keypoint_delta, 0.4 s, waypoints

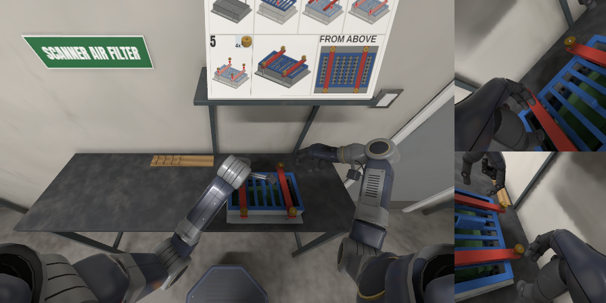R 313 527 384, -17 98 12, -75 -21 63, 40, tips 15 20 124, 24 74 125, 6 75 126, -10 40 66, -21 39 60. L 60 552 339, 0 100 0, -24 0 -97, 42, tips 15 -18 124, 24 -75 125, 7 -76 125, -10 -40 66, -21 -39 60. Base. Head 0 49. Camera 685, 0 75 66, 100 0 0

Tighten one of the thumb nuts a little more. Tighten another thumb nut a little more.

R458511529520498482515508494t500499500i500501500m500500500r500500500l500500500 L501499450526499504473500496t500500500i500500500m500500500r500500500l500499500 B500500500
